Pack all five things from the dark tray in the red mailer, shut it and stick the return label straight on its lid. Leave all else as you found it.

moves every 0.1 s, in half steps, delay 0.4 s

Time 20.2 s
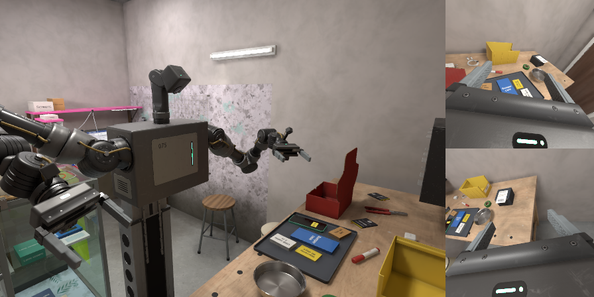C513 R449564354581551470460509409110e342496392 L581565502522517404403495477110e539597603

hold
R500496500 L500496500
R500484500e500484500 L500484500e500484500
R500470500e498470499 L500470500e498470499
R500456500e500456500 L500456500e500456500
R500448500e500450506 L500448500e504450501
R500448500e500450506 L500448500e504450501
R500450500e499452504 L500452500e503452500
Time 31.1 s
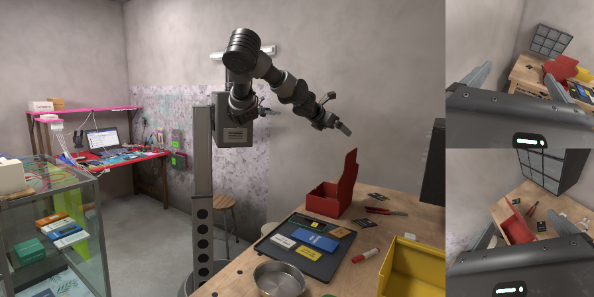C513 R616534497578551536537509407110e513466448 L605535695583517448448495415110e504567737

B500500425
B500500429
B500500433
B500500437
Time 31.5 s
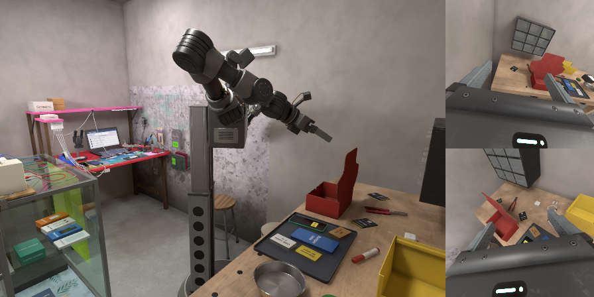C513 R586534469585551513510509401110e469466452 L629535663566517427426495433110e548567730

R502498501 B500500442
L499500502 B500500448
R502500501 B500500454
B500500460
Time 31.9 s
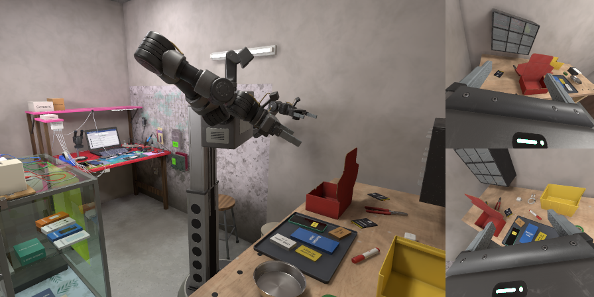C513 R562534456586551497492509401110e448466459 L640535638551517416415495447110e570567721

B500500466
B500500472
R502500501 L500500503 B500500478
B500500486
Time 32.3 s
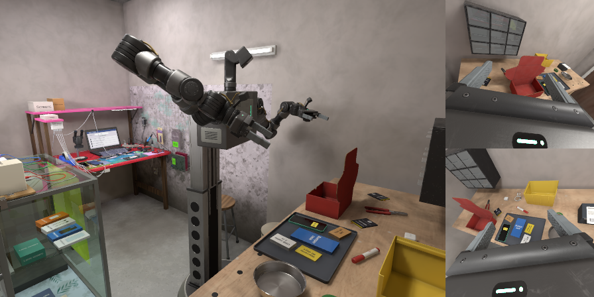C513 R538534448584551482474509404110e424466471 L647535613536517408407495463110e593567706

R502500501 L500500503 B500500493
hold
hold
R503502500500500500496
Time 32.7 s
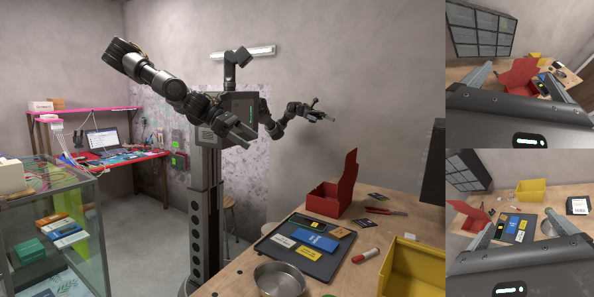C513 R526534445583551476467509406110e416466477 L648535602528517406405495471110e600567699

R515510492502502501500
R531522482500504503488
R552536471500506506500
R567544465500506506496
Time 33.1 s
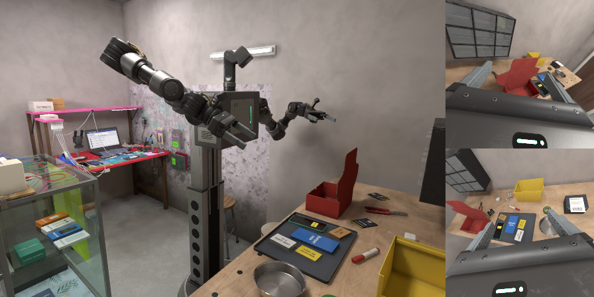C513 R526534445582551475466509406110e416466477 L648535601528517405404495471110e601567699

R561542468502506504500e568522430
R545530475502504504500
R522514490
R506502500
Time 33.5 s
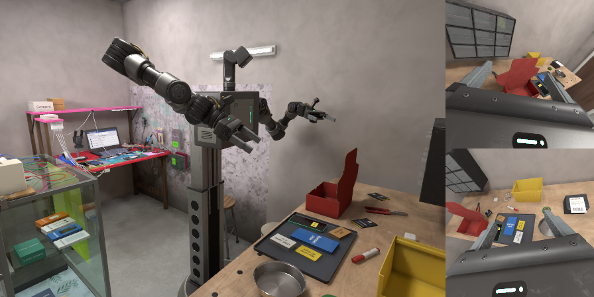C513 R532538442581552473464509407098e422468468 L648535602528517405404495471110e600567699

hold
hold
hold
hold
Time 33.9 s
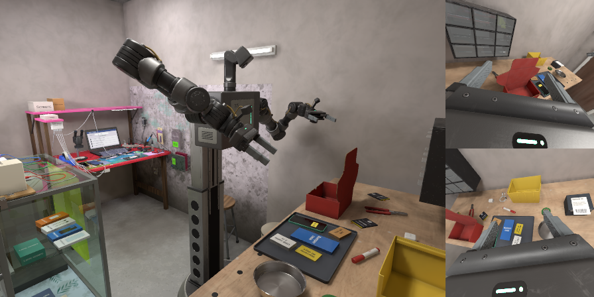C513 R542545437578555472461508408094e434471457 L648535601528517405404495471110e601567699

hold
hold
R498500499
R498500499
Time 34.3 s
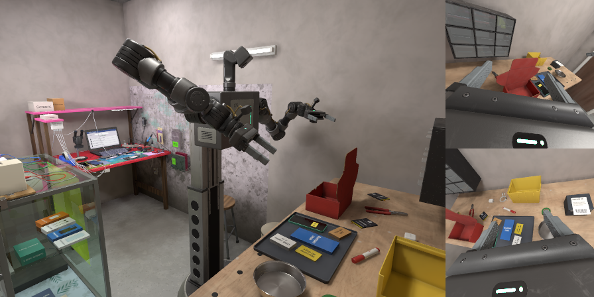C513 R542544437578555471461508408094e434471457 L648535601528517405404495471110e601567699

hold
hold
hold
R498504499
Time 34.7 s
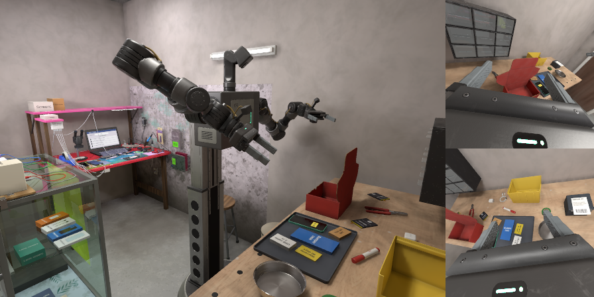C513 R542544437578555471461508408094e434472457 L648535601528517405404495471110e601567699

R498510496501502498500
R497516492503504497500e489530488
R496524486505504497500e485542484
R493532483505504497500e483552483
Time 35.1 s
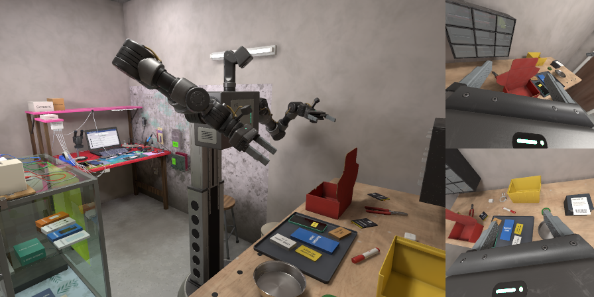C513 R542545437578555471461508408094e434472457 L648535601528517405404495471110e601567699

R493540483505506497500e482562482
R494546479505508497500e483576480
R494554476505510497500e482584482
R495560472505514497500e484596481
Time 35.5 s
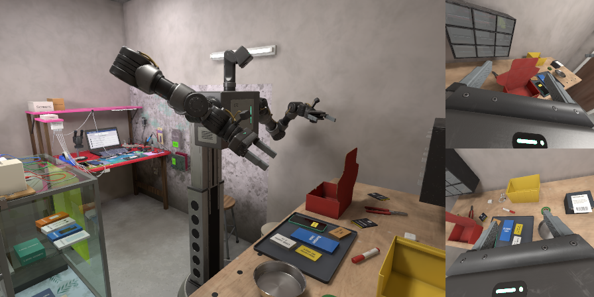C513 R541550435579554471459512410094e431480454 L648535601528517405404495471110e600567699

R495566469505518497500e487606484
R498572469504520498500e493616486
R501578472504522501500
R505584478503522503500e512628495
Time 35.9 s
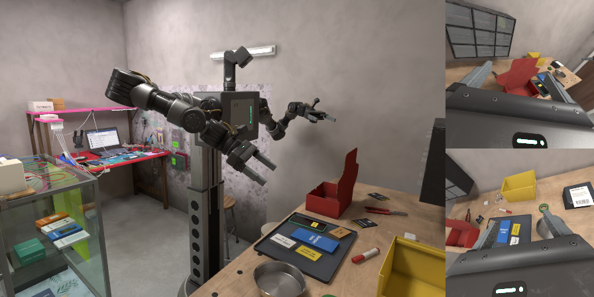C513 R540561430578554467452517414094e427497450 L648535601528517405404495471110e601567699

R510590488505522504500e518630500
R518592497505520507500e533632505
R526594509505518510500
R536592523505514510500
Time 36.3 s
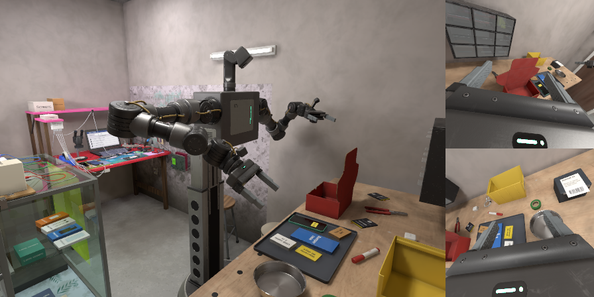C513 R540577424572555458440519422094e427523448 L648535601528517405404495471110e601567699

R545590536505512512500e568626519
R553580546505508512500e576618526
R562572556505504512500e585610531
R566564565504502514500e589598534
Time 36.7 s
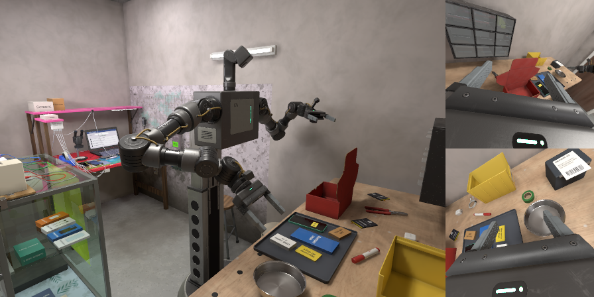C513 R545597425563560451430518431094e436550450 L648535601528517405404495471110e600567699

R568554572502498513500e594588541
R569544573502496513500e592576540
R566534573500494513500e589562540 L500500500
R568522574498494511500e589552540
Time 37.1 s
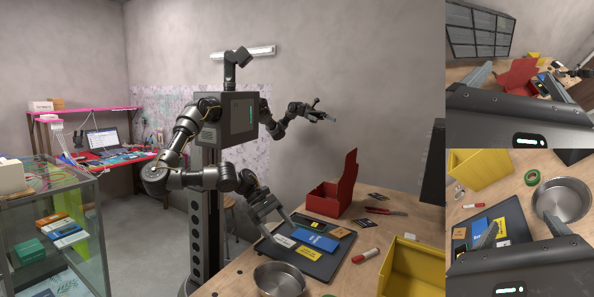C513 R558612437555568451426514435094e453573456 L648535601528517405404495471110e600567699

R563514570498492509500e583542542
R559506567499492507500e577538540
R550502559498492506500
R542498549498492506500
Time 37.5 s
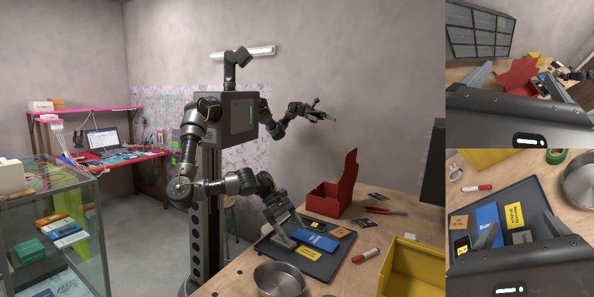C513 R570619450551572453427508432094e467585463 L648535601528517405404495471110e600567699

R536496541498494506500
R527498533499494504500
R517496523
R509498511
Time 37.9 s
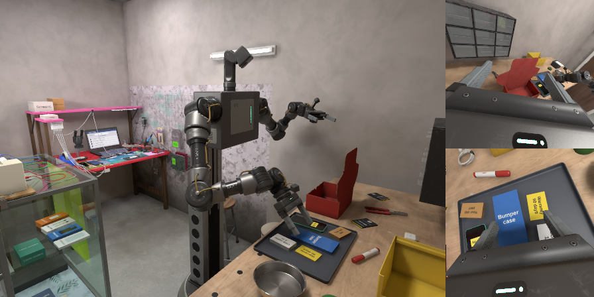C513 R582621464550574455431503428094e483592471 L648535601528517405404495471110e601567699

R503500505500500500500
R500500500
hold
hold
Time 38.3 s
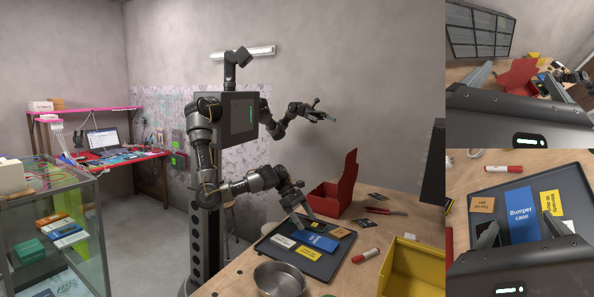C513 R587620470550575456433500426094e491596477 L648535601528517405404495471110e601567699

hold
hold
hold
R497498500
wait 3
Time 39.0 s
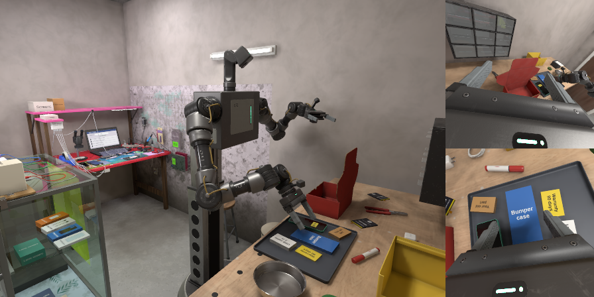C513 R587620470550575456433500426094e491596477 L648535601528517405404495471110e600567699

R512512489
R524528478500500500496
R533544465
R532556459500500500500
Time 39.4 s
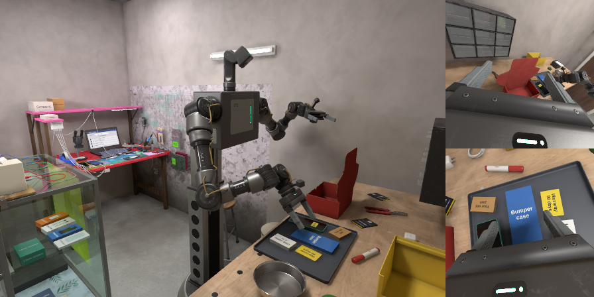C513 R587620470550575456433500426094e491596478 L648535601528517405404495471110e601567699

R522552469
R509540487
R501522498
hold
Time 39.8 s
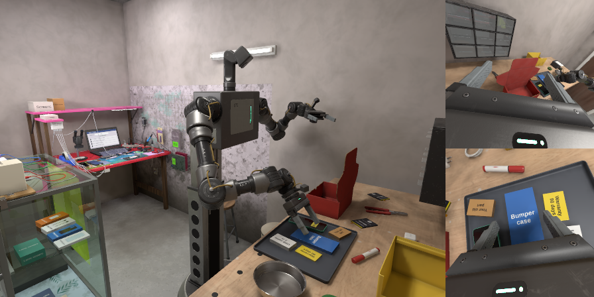C513 R592626465549574455433500426090e496582462 L648535601528517405404495471110e600567699

R500500500
R501500498500500500460
R501500498500500500460 L500500500
R500500500500500500460
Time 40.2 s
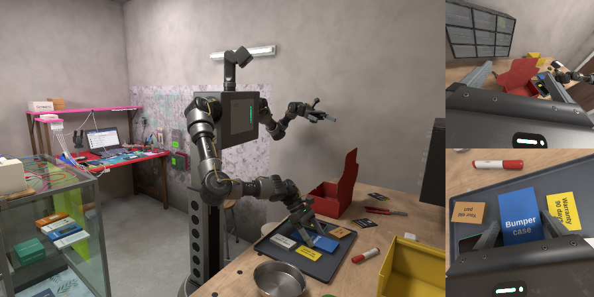C513 R594633463550574455433500426090e497579459 L648535601528517405404495471110e601567699

R499498502500500500460
R499500502498500499490
R500500500498500499490
R501500498500500500490
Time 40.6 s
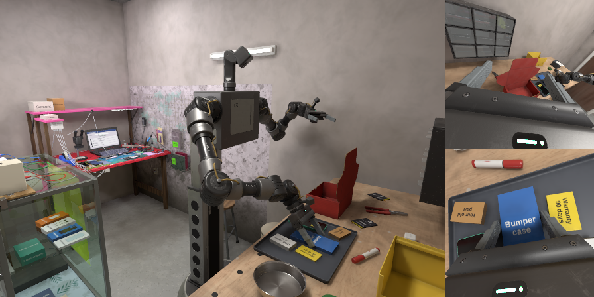C513 R594634462550574455433500426078e497579459 L648535601528517405404495471110e600567699

hold
hold
hold
hold
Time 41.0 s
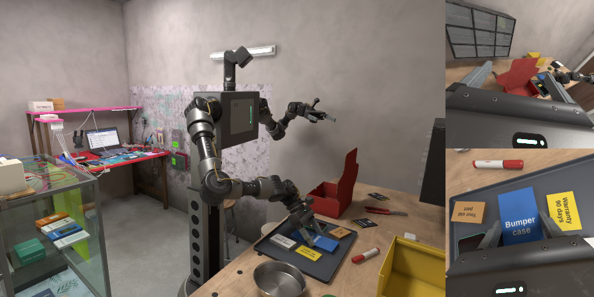C513 R594633463550574455433500426076e497579459 L648535601528517405404495471110e600567699

hold
R500472500 L505512491507506498496
R502446507500496500500 L510524479514514499490
R505436528500486500500 L515536468520522499500
R508442549499474502500 L519546463524526497493
R510456562499466502500 L520550462527528497500
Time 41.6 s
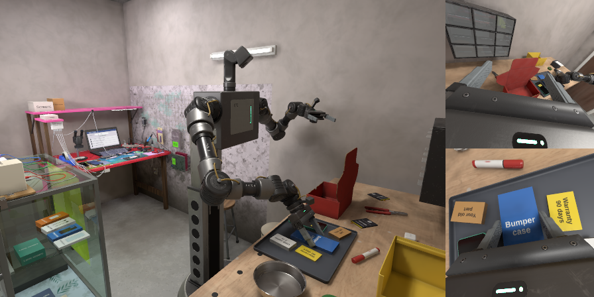C513 R594634463550574455433500426076e497579459 L648535601528517405404495471110e600567699

R511470567500464500500 L519550463528528495494
R512480563500466500500 L516544466525524495500
R509484558500468500500 L515538471523522498500
R508484555502470501500 L517538475521520497493e553466456
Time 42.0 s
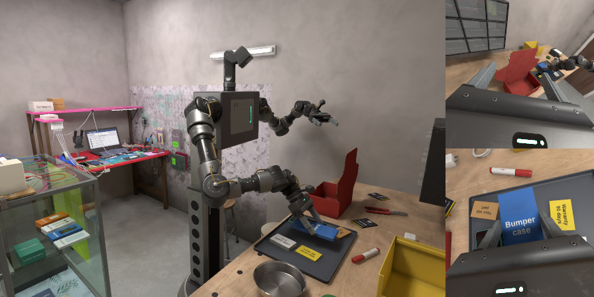C513 R595622468554574460441500419076e497584464 L651542595514529406401499485093e609558699

R509482558503468500500 L519540474521522497500e557502430
R510482562500466500500e516498503 L518542470524524497494e562504416
R509482566500464500500 L519544466527526497500e562488413
R509480569502464501500 L519544466527526497496e559474413
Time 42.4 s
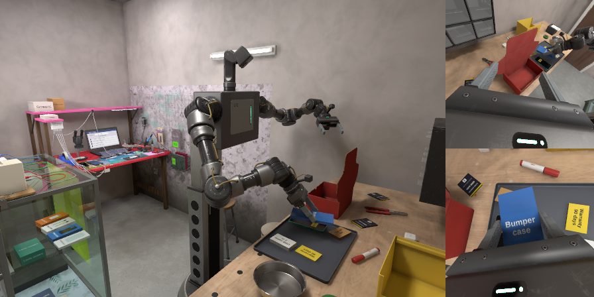C513 R597617481562574474462499407076e499585466 L655552588498546411400502504087e621541697

R509480569502462501500 L516538469524524497500e549468421
R514482570500462500500e531482495 L512530476520518496500e535474438
R524482573501460498500e538474493 L506518490511510496500e519484463
R534484571500462500500e547476501 L501506498
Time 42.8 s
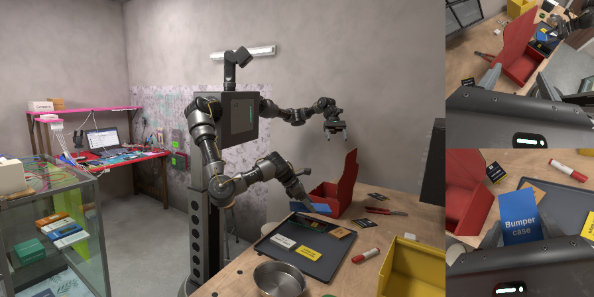C513 R599612496567574492489499401076e505584467 L659562581483562424403502524070e636538677

R546488572500462500500
R556492570500462500500
R564494566501462498500
R573496565501460498500
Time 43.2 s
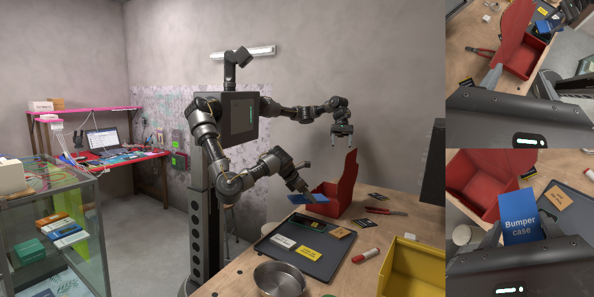C513 R602609509567574509513499401076e510581466 L662567577476570433406500534070e641535668

R579498565500462500500 L500498500
R584500567500462500500
R586502566500462500500
R581506562500462500500
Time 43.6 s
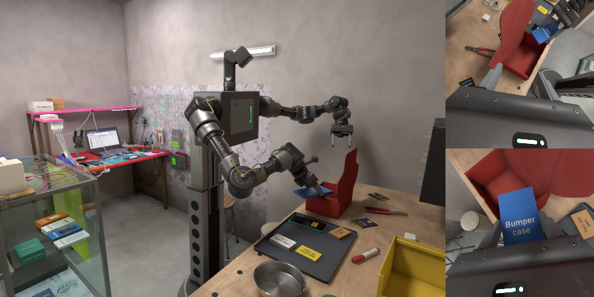C513 R615607525561574529544499410076e527576473 L662567577476571433406500534070e641535669

R568534550500470500500
R548566536501478498500
R524592518
R507602504498498499500
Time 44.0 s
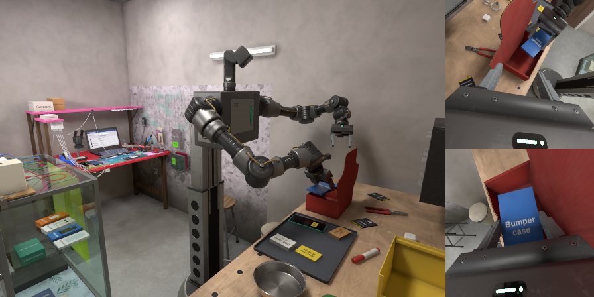C513 R632608540550574545567500426076e545566484 L662567578476571433406500534070e641534669

R500590497
R498564496498500499514
R498534499500500500500
hold
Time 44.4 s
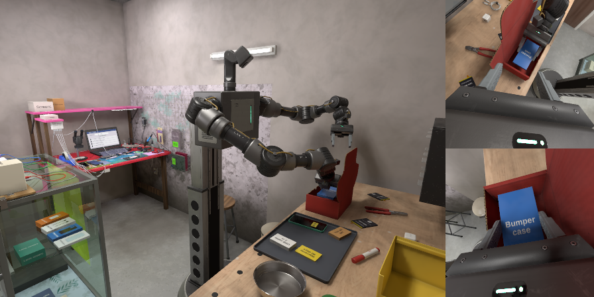C513 R641619547543574552577500436076e552564493 L662567578476571433406500534070e641535669

hold
R498500499
hold
hold
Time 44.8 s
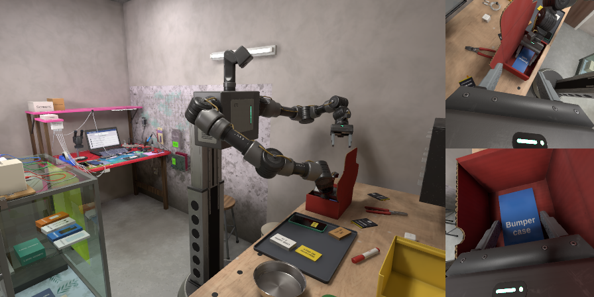C513 R641633546543574552577500436089e552567498 L662567577476571433406500534070e641535669

hold
R495474493e489504485
R488444487
R481414479500502500500
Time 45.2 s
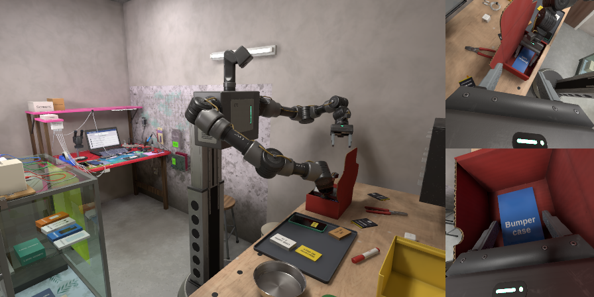C513 R640634546543574552577500436090e552568498 L662567577476571433406500534070e641535669

R475402473500504500500
R465408462500514500500 L498500499
R455432454502526501500
R454464452502534501500
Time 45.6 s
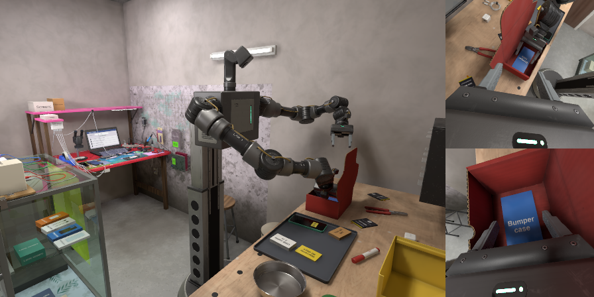C513 R638623544544574551577499436090e549567492 L662567578476571433406500534070e641535669

R453486454502536501500e441538468
R453498454500538500500
R453500454500540500500
R453500454500540500500
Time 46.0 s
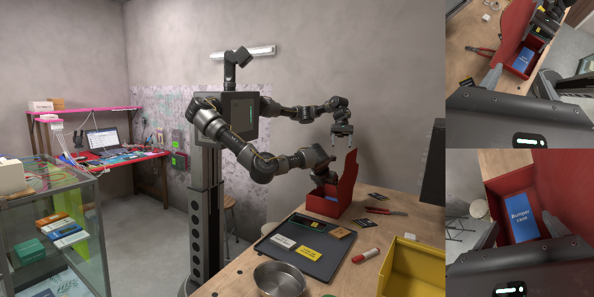C513 R632609536550574545567499426090e543568482 L662567577476571433406500534070e641535669

R454500452500540500500
R454500452500540500500
R453500454500538500500
R453502457500538500500
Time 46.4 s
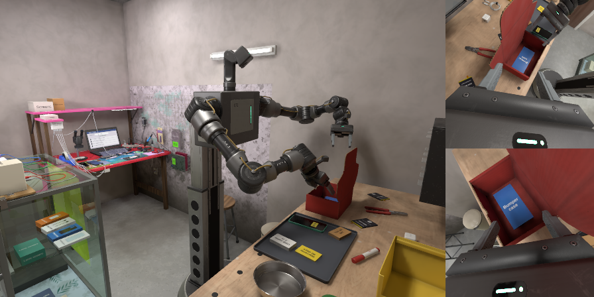C513 R622608526561574529544499410090e531575475 L662567577476571433406500534070e641535669

R454506458500540500500
R458510463500540500500
R458514466499540502500e498492490
R460518470500540503500e519474484
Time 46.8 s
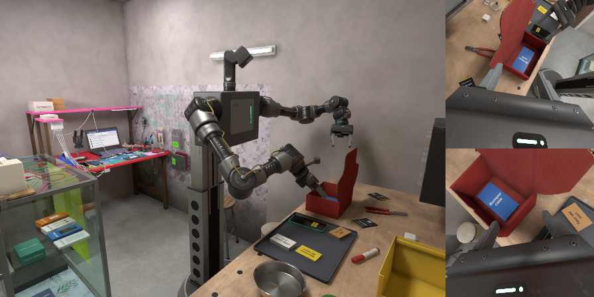C513 R612608516567574511517499401090e521579471 L662567577476571433406500534070e641535669

R466520476502538501497e541448480
R472520484500532500500e568408467
R476520488499528502500e600366467
R478520486500526503500e617340490
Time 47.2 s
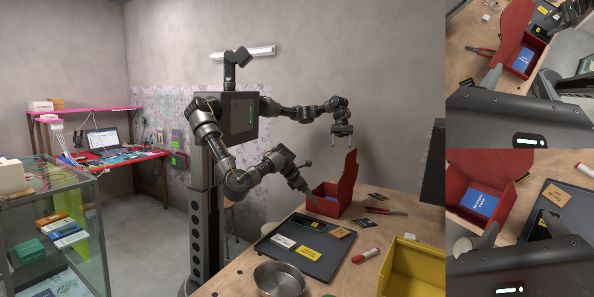C513 R602611507566574489484500401090e518579469 L661567577476571433406500534070e641535669

R475522483499528504500e631336526 L500500500
R471522478499532504500e628352563
R471520475497532503500e608388586
R474518478497530503500e583424585
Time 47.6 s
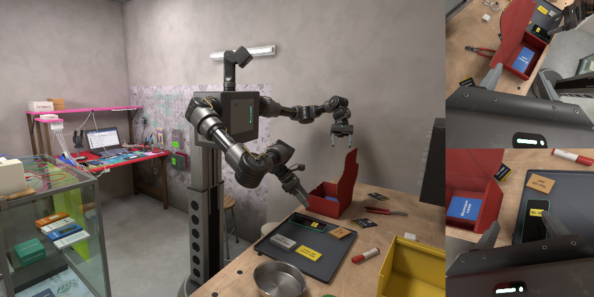C513 R596615505563573476464501407087e535555463 L662567577476571433406500534070e641535669

R479512482497524503500e555454568
Re527476539
hold
hold
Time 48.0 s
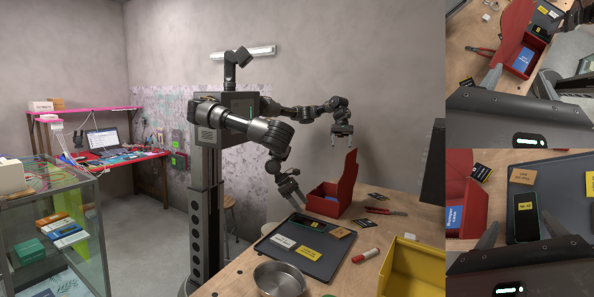C513 R591619502558574465447501415087e553535474 L662567577476571433406500534070e641535668

R500500500 L500500500
hold
hold
R502500501
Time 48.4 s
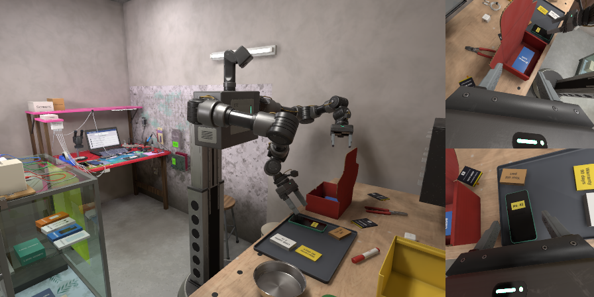C513 R589620500554574460440500420087e560529483 L662567577476571433406500534070e641535668

hold
hold
R511512491e498496493
R523526480e489502480
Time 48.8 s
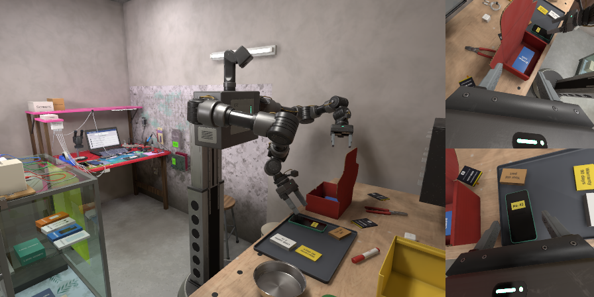C513 R590620500554574460440499420087e560529483 L662567577476571433406500534070e641535668

R535542469501502498500e473522464
R537552469503502500500e460544452
R525552474e457554455 L498500499
R510540485e465548473
